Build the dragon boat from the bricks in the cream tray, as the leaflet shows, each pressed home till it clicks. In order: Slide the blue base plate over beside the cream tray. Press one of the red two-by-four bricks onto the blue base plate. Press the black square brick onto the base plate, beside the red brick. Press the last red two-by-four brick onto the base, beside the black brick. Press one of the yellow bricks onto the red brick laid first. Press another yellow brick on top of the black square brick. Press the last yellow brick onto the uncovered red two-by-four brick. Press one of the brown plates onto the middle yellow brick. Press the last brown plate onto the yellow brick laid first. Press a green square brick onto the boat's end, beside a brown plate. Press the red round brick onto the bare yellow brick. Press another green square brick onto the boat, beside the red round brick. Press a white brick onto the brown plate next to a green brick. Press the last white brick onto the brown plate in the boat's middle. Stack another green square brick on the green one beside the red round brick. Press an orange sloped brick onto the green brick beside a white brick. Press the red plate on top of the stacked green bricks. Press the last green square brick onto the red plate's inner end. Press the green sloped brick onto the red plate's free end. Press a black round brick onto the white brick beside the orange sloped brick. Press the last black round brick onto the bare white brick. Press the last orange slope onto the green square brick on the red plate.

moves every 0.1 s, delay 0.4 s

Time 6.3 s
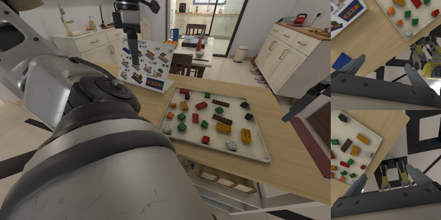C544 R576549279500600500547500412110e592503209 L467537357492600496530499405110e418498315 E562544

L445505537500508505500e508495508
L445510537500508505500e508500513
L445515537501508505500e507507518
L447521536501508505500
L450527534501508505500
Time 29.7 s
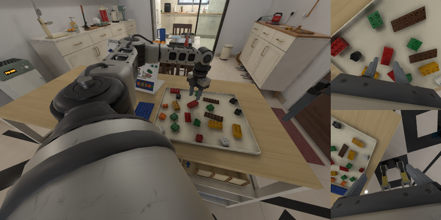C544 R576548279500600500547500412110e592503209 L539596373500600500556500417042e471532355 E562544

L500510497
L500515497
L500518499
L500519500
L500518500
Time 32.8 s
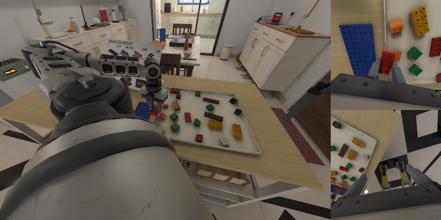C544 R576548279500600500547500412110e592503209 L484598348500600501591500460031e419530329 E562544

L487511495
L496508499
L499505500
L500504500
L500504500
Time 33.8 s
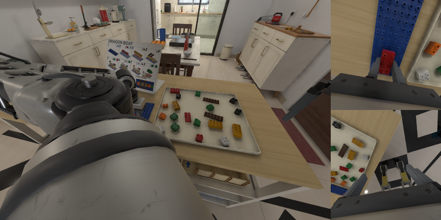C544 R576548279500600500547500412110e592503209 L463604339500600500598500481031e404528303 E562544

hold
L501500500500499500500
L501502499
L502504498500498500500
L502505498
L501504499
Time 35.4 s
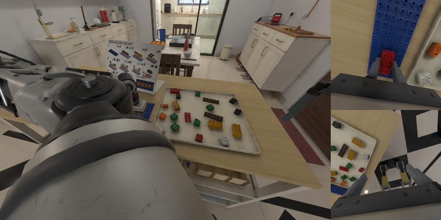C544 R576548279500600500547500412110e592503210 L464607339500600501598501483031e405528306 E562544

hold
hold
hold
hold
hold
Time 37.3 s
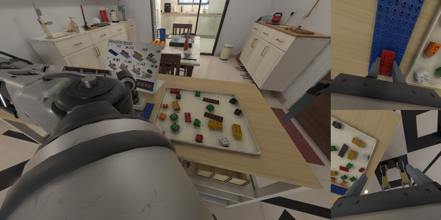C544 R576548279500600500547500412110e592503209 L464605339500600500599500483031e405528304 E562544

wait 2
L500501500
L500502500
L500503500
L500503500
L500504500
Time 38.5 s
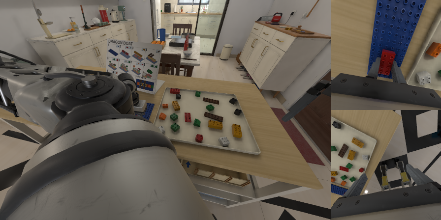C544 R576548279500600500547500412110e592503210 L464608339500600500599500483031e405528305 E562544

L500513500
L500516500
L500501501
hold
L500501500
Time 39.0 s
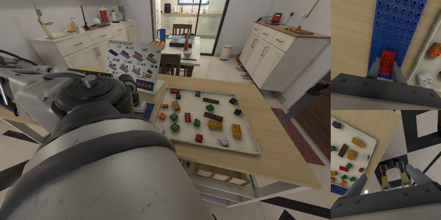C544 R576549279500600500547500412110e592503210 L464609339500600501598500483031e405528306 E562544

hold
hold
hold
L500500500
hold
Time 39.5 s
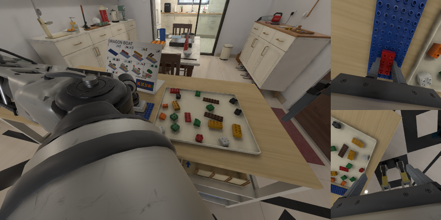C544 R576548279500600500547500412110e592503210 L464608339500600501599500483031e405527306 E562544

hold
hold
L500500500500500500510
L500500500500500500507
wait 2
L501496500
L503483501500501500500
L512474503501503499500
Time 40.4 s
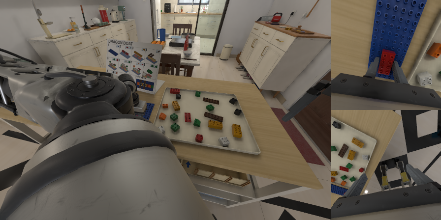C544 R576548279500600500547500412110e592503210 L464608339500600501598500483038e405527306 E562544

L532479509504506499500e510504525
L551490516505509499500e523512550
L560497520506510499500e534512561
L562499520506510498500e541507559
L562499519507510497500e546504553
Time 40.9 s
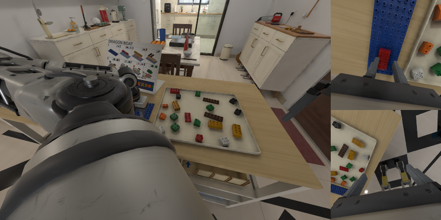C544 R576548279500600500547500412110e592503210 L468601340501600502598500480038e405526306 E562544

L563500519507511497500e549504545
L563500519506511497500
L562500519506510496500
L562500518506510496500
L563499518506511496500
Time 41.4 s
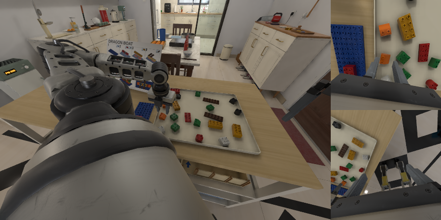C544 R576548279500600500547500412110e592503210 L500599350505599513593500462038e424530334 E562544

L563499519506511496500
L563499519506510495500e550500512
L562500519506510495500e550498508
L562499519506511495500
L562499519505511495500
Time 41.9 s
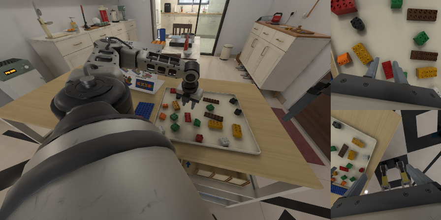C544 R576548279500600500547500412110e592503209 L533599360514597521583500445038e452532351 E562544

R500500500 L563499519505510495500
L563499519505510495500
L561500519505511494500e547505490
L558499518505510494500e547504487
L552500517504509495500e544508484
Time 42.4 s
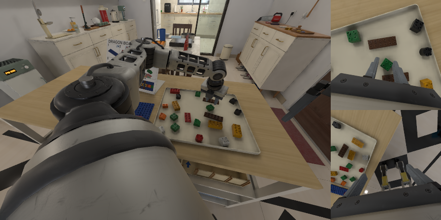C544 R576549279500600500547500412110e592503209 L567599369526593526572499430038e479533355 E562544

L541503513503507496500e536510484
L526506509503505497500e522508487
L512506506e512505493
L503504504
L499502502500500499500
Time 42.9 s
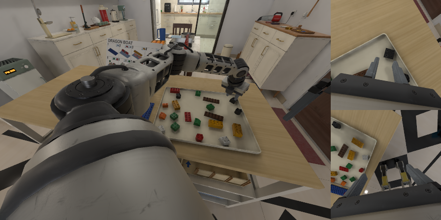C544 R576548279500600500547500412110e592503209 L597598378539588527558499419038e505536349 E562544

hold
hold
hold
L501500502496500507504
L501499502493500513500
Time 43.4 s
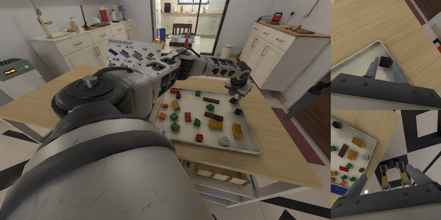C544 R576548279500600500547500412110e592503209 L602600380542587527556499417038e511538345 E562544

L502499499494500509500
L500501499498500503500
hold
hold
hold
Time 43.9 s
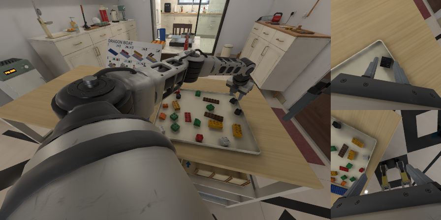C544 R576548279500600500547500412110e592503210 L602600380532592522556500417042e518539341 E562544

L500504500
L500508500
L501508500
L501506500500501500500
L500505499
L500506500
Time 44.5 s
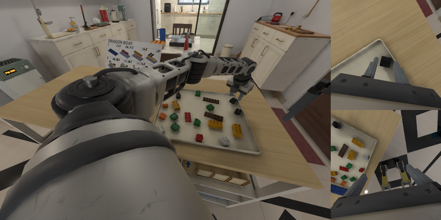C544 R576548279500600500547500412110e592503210 L602601380531593521556500417042e520539339 E562544

hold
hold
L500500500
hold
L500500500500500500460
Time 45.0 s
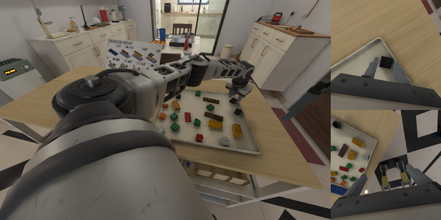C544 R576548279500600500547500412110e592503209 L602605380531593521555500416042e521541338 E562544

L500500500500500500460
L500500500500500500460
hold
L499497500
L498483499500502500500
L495470499500505500500
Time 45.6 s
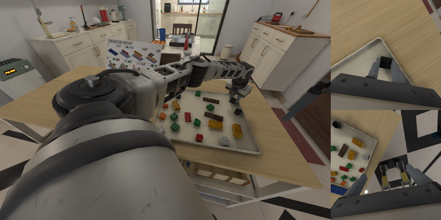C544 R576548279500600500547500412110e592503209 L602605380531593521555500416030e521541338 E562544

L481472496500512500500
L466484492500518501500e452487529
L457491490499522500500
L448495487499527500500
L438499485499531501500
L433500484499533501500
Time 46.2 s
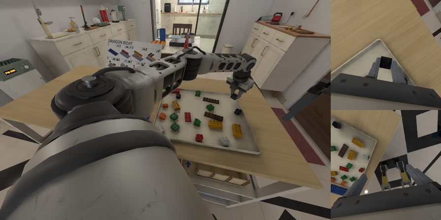C544 R576548279500600500547500412110e592503210 L599596379533593518547501412030e514537344 E562544

L432501484499534500500
L431501484499534500500
L431501484499534501500
L431501484500534501500
L430501484500534500500
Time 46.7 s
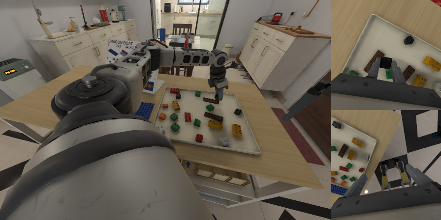C544 R576548279500600500547500412110e592503209 L570593373537593500500501400030e480535354 E562544

L430500484499534500500
L430500485499534501500
L429501485499533501500e461492480
L429501485499533501500e462494478
L429500486499534500500e465495476
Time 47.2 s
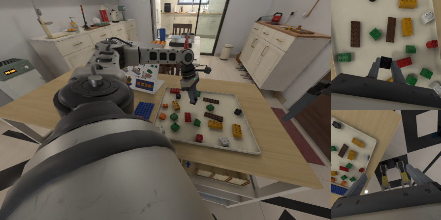C544 R576548279500600500547500412110e592503209 L534594364531593479442501418030e450533350 E562544

L429500487500534500500
L431501487500532501500
L436501488500530501500
L449504491499525501500
L464507494499519501500
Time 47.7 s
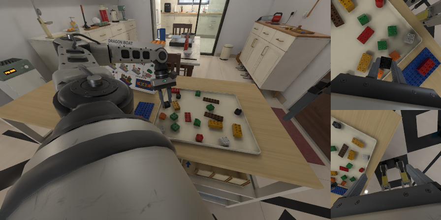C544 R576548279500600500547500412110e592503209 L497593356513593465406501466030e429529339 E562544

L481508497500510501500e494501493
L493507499
L499506501
L500505501
L501503500
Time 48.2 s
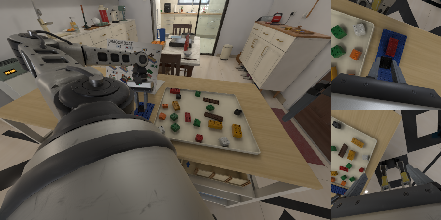C544 R576548279500600500547500412110e592503209 L468595351495593463401500514030e417524327 E562544

L500502500
L500502500
L500502500
hold
hold
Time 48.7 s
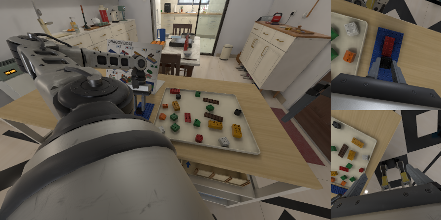C544 R576549279500600500547500412110e592503209 L466598351493593463401500517030e417526327 E562544

hold
L500501500500501500500
L500503500500502500500
L500505499
L500506499
L500506500
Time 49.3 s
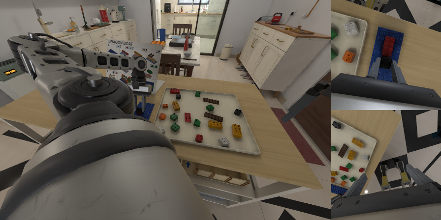C544 R576549279500600500547500412110e592503209 L466599351493593463401500517030e417526327 E562544

L500505500
L500505500
L499506499
L499506500
L500505500
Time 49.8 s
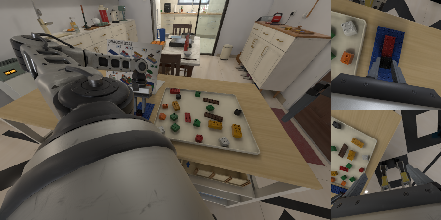C544 R576549279500600500547500412110e592503209 L466601350493593464402500518030e418526328 E562544

L501504500
L500504499
L500506499
L500508499
L500509499
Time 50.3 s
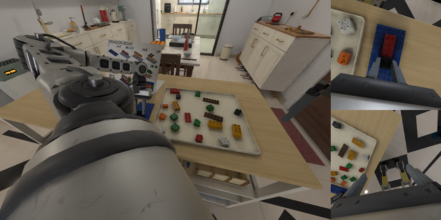C544 R576549279500600500547500412110e592503209 L466604350493593464402500518030e418526328 E562544

L500510499
L500512500
L500514500
L500501501
hold
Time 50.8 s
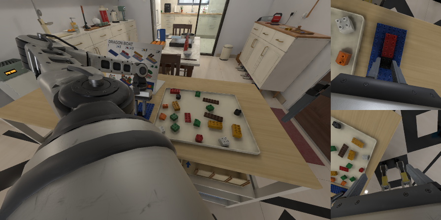C544 R576549279500600500547500412110e592503210 L466606351493593464402499518031e419526329 E562544

L500498499
hold
hold
hold
L500500500500500500511
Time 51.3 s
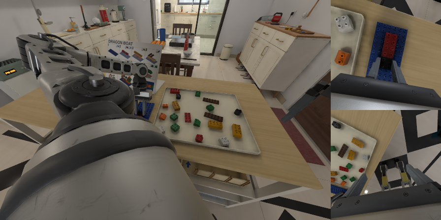C544 R576549279500600500547500412110e592503209 L466606350493593464402500518031e419526329 E562544

hold
hold
hold
L501497501500499500500
L505487505501494500500
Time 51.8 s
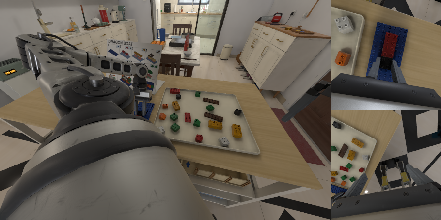C544 R576549279500600500547500412110e592503209 L466606350493593464402500518041e419526329 E562544

L512479512503487500500
L525484526505477500500
L537493539507467500500
L544499546509462501500
L544500548509461503500
L543501549508461504500
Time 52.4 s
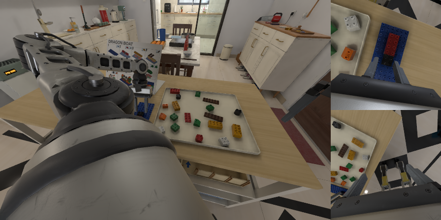C544 R576549279500600500547500412110e592503209 L468601353496594465400499509042e418525328 E562544

L542501549508461505500
L542501548508461506500
L541501547507461507500
L538501545505463508500
L534502540504467508500e553507518
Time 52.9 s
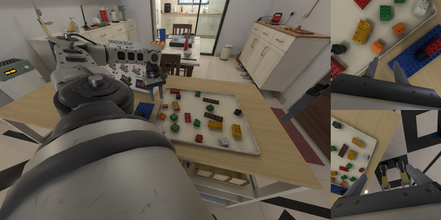C544 R576549279500600500547500412110e592503209 L490599376511598482416499446042e431529340 E562544

L526504531503473506500
L518506522503480505500
L508507511501489503500
L502505504
hold
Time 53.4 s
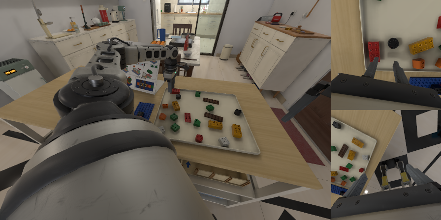C544 R576549279500600500547500412110e592503209 L510600400504600497469498405042e456534352 E562544

hold
hold
L500504500501501500500
L500507500502501501500
L499507500501501501500
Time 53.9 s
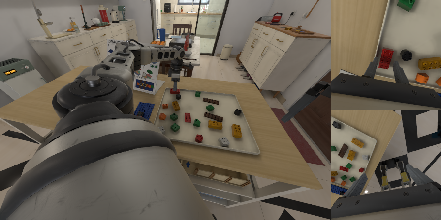C544 R576549279500600500547500412110e592503209 L515603406500600499488499401042e466535354 E562544

L500506500
L500506501
L500506500
L500504500
hold
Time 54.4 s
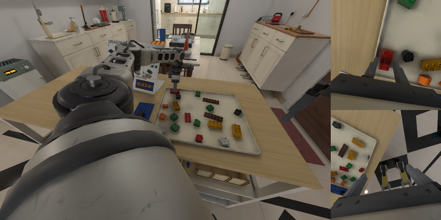C544 R576549279500600500547500412110e592503209 L515605406500600501486500401042e466536354 E562544

hold
L500500500500500500460
L500500500500500500460
L500500500500500500460
hold
L499497500500499500500
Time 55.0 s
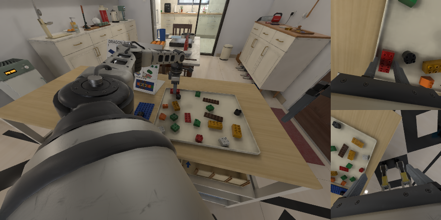C544 R576549279500600500547500412110e592503209 L515607406500600500486500401042e467537354 E562544

L498483499500497500500
L494470494500492500500
L478474480500478500500
L461486466500464500500
L451496457499456499500
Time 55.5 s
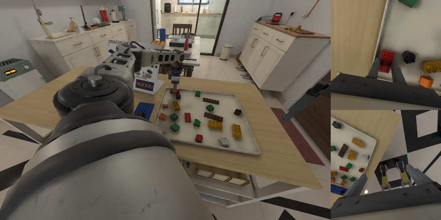C544 R576549279500600500547500412110e592503209 L515606406499600500487500401031e467536354 E562544

L449499453499454499500
L448501452499453500500e441492466
L448501453498453500500e447493462
L449502454498454499500e450493456
L452503457499457499500e458491455
